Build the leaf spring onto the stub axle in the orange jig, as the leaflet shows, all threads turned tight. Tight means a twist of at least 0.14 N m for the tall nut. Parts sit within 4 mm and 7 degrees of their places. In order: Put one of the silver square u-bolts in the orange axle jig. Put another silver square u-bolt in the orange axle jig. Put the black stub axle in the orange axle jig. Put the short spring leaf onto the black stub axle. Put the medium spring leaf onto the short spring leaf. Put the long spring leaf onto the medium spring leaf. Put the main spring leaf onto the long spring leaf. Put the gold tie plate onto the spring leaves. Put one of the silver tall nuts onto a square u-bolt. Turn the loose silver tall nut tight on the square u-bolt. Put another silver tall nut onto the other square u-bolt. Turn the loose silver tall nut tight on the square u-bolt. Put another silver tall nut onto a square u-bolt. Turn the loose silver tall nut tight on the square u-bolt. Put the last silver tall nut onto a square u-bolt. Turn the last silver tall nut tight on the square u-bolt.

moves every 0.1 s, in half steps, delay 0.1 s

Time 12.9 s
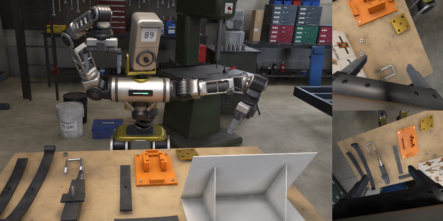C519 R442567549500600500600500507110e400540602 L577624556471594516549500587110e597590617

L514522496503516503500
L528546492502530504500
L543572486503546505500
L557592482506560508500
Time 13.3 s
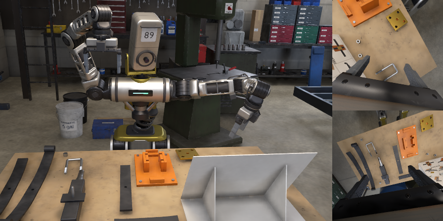C519 R442567549500600500600500507110e400540602 L581631555472593522562500579096e597591614

L564602480509568508500e474518434
L566606480509570505500e468524426
L565602481507566504500e464530428
L561596483507560504500
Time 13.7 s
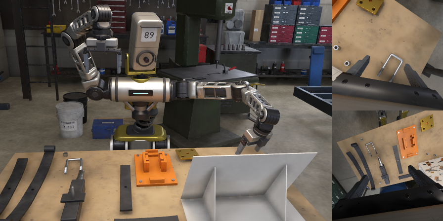C519 R442568549500600500600500507110e400540602 L594652551482590540591500541096e592596601

L546578486504544501500
L526556491503528500500
L511530496
L504510498500504497500
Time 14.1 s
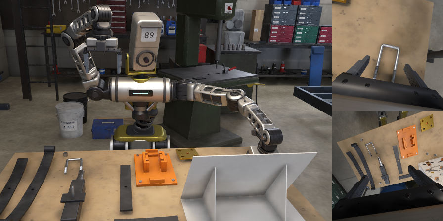C519 R442567549500600500600500507110e400540602 L602667548493588547599501513096e585603590

hold
hold
L501526498500500500492
L503552500
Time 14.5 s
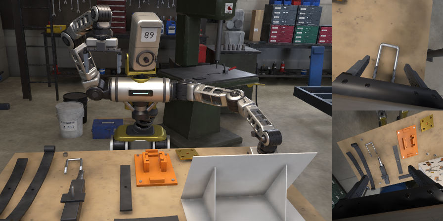C519 R442567549500600500600500507110e400540602 L602668548494588547599500513096e584604590

L503556500
L502542501498498499500
L500524500
hold
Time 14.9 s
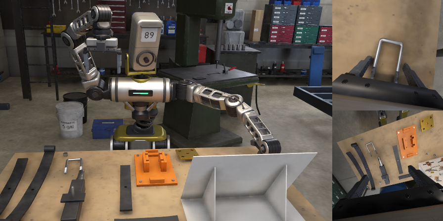C519 R442567549500600500600500507110e400540602 L603678548494588547599500513088e583609588

hold
L500500497500500500460
L500500497500500500460
L500500500500500500460
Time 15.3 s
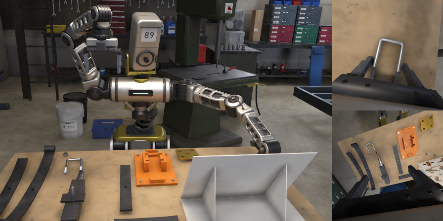C519 R442567549500600500600500507110e400540602 L603678548494588547599500513075e583610588

L500500500500500500490
L500500500500500500490
L500500500500500500490
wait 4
L497478500496504499500
L489456501490510499500
L475446502482522500500
